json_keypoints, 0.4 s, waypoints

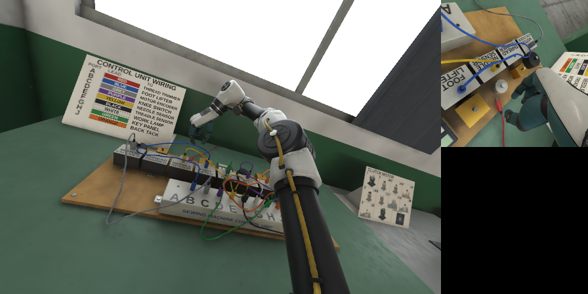R 620 -486 121, -2 -19 -98, 43 88 -18, 11, tips 15 29 124, 15 67 126, 6 43 74, -10 40 66, -22 39 59. Base. Head -52 10. Camera 268 -78 371, 48 -78 -41, -72 -61 33
{"arm": {"points": [623.1, -463.0, 238.6, 613.4, -500.0, 123.8, 627.0, -472.3, 118.0], "thumb": [14.6, 28.9, 123.8], "index": [14.8, 67.4, 125.7], "middle": [6.1, 43.2, 74.4], "ring": [-9.6, 40.0, 66.0], "little": [-21.5, 39.3, 59.3]}, "base": [0.0, 0.0, 0.000], "head": [-0.914, 0.169]}

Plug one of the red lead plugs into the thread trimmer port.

{"arm": {"points": [644.3, -498.3, 228.8, 622.1, -506.4, 110.1, 646.1, -486.2, 108.4], "thumb": [14.5, 29.0, 123.8], "index": [15.3, 67.6, 125.6], "middle": [6.0, 43.3, 73.9], "ring": [-9.6, 40.0, 65.9], "little": [-21.4, 39.3, 59.0]}, "base": [0.0, -0.1, 0.000]}
